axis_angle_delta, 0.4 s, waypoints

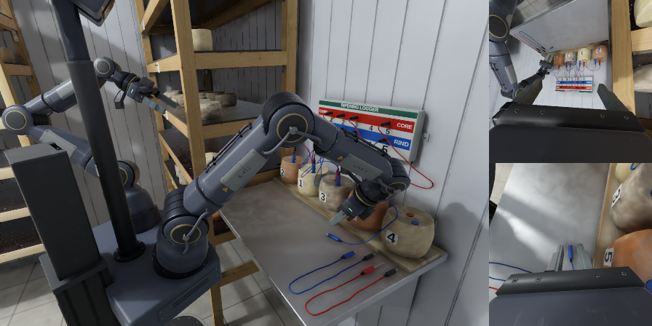R 440 -430 958, 7 56 -83, 100 -8 3, 26. L 230 103 1292, 52 -63 -58, 77 64 0, 110. Base. Camera -213 -681 1404, 67 65 -36, 68 -73 -5

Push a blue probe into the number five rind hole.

right position: -0.2 0.2 -6.3; rotation: 0.59 0.69 -0.43 2.2
left position: 0.0 0.0 0.0
base: 0.0 0.0 0.0
